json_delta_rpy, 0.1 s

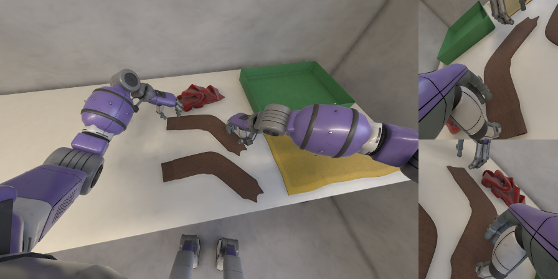R 464 -69 63, 0 0 -100, 79 61 0, 44, tips 15 18 124, 21 76 125, 4 76 125, -13 77 122. L 546 212 64, 7 3 -100, -41 91 0, 43, tips 15 -18 124, 21 -76 126, 4 -76 125, -12 -77 122. Base. Head 5 58. Camera 125 6 564, 53 5 -85, 9 -100 0

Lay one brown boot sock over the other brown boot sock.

{"right": {"position": {"x": -1.9, "y": -1.2, "z": -6.2}, "rotation": {"roll": 0.0, "pitch": 0.0, "yaw": 1.2}, "grip": 0.46}, "left": {"position": {"x": 0.6, "y": -0.8, "z": -6.3}, "rotation": {"roll": 0.3, "pitch": -0.2, "yaw": -2.9}, "grip": 0.46}}
